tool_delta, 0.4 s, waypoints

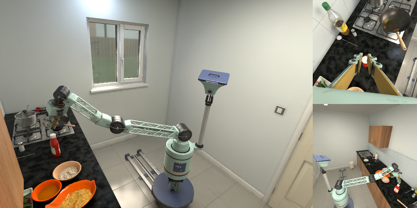R -776 739 1141, -42 90 13, 58 16 80, 21. Base. Camera 1023, 3 39 92, 100 -8 0

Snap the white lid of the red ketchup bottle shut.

R524489430519502503569 B500500500
